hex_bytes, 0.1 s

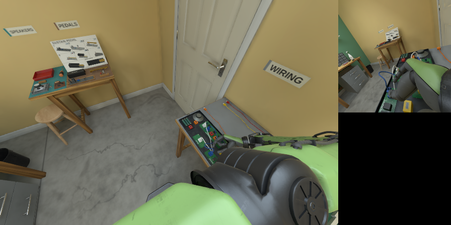R 275 639 242, -72 56 -42, -51 -1 86, 12, tips 15 28 124, 15 67 126, 7 44 74, -10 40 66. Base. Head -29 52. Camera 701, 0 78 62, 100 0 0

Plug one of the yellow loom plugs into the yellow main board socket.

8157E77478628207C2DC980080080080280C7FF800800800800800800800800800800800
